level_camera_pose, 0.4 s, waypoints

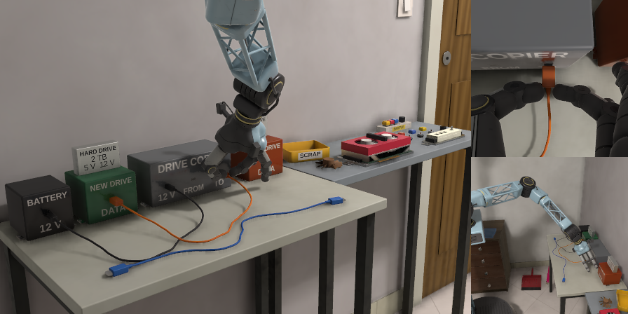R -28 413 1322, -26 86 44, 83 -3 55, 10, tips 0 -19 158, 30 95 176, 0 14 161, -30 94 176. Camera 1242, -1 27 96, 100 2 0
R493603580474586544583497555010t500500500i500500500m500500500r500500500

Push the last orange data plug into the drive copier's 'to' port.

R492603582474586545585498553000t500518488m500472480
